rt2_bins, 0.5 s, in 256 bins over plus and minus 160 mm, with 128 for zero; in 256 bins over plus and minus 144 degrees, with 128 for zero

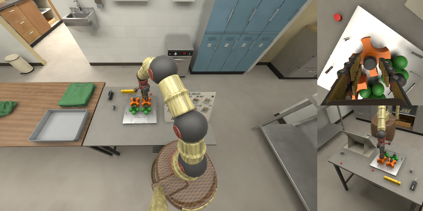R 663 49 925, 0 0 -100, -97 -26 0, 41. Base. Camera 45 166 1738, 51 -20 -84, -37 -93 0

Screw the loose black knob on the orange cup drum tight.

0 129 128 128 128 128 181 176 128 128 128
